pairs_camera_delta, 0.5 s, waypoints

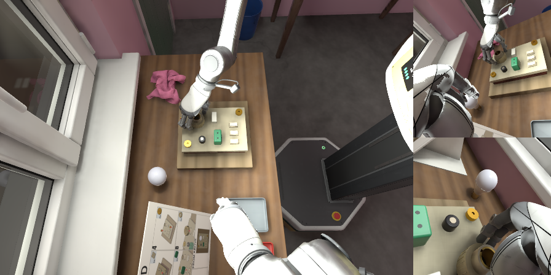R -34 -66 867, 2 36 93, -72 65 -23, 60, tips 12 13 134, 26 89 136, 7 89 135, -11 44 70. L 61 197 547, 3 37 93, 51 80 -33, 74, tips 9 10 133, 16 -112 134, 6 -47 80, -11 -43 71. Base. Camera 871, -3 -37 -93

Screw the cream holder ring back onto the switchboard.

R: position x=-2 y=-1 z=+3 rotation rx=-2.1 ry=-22.8 rz=-59.1 grip=-1 thumb thumb_x=+0 thumb_y=+1 thumb_z=+0 index index_x=+0 index_y=-2 index_z=+0 middle middle_x=+0 middle_y=-2 middle_z=+0 ring ring_x=+0 ring_y=-1 ring_z=+1 | L: position x=+0 y=+0 z=+0 thumb thumb_x=+0 thumb_y=+0 thumb_z=+0 index index_x=+0 index_y=+0 index_z=+0 middle middle_x=+0 middle_y=+1 middle_z=+0 ring ring_x=+0 ring_y=+0 ring_z=+0 | base forward=+0 left=+0 turn_left=+0.0
